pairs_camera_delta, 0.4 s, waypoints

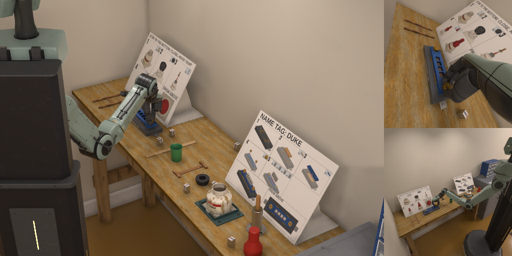R -180 -39 2600, 0 85 52, 15 -51 85, 14, tips 11 36 148, 31 65 149, 9 72 151, -14 50 69. Base. Camera 1366, 0 -86 -52

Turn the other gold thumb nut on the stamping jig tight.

position x=+1 y=+0 z=-1 rotation rx=-0.1 ry=+26.8 rz=+16.3 grip=-13 thumb thumb_x=+16 thumb_y=+38 thumb_z=-15 index index_x=-4 index_y=-15 index_z=-7 middle middle_x=-3 middle_y=-23 middle_z=-12 ring ring_x=+0 ring_y=+1 ring_z=-2 | base forward=-1 left=+0 turn_left=+0.0
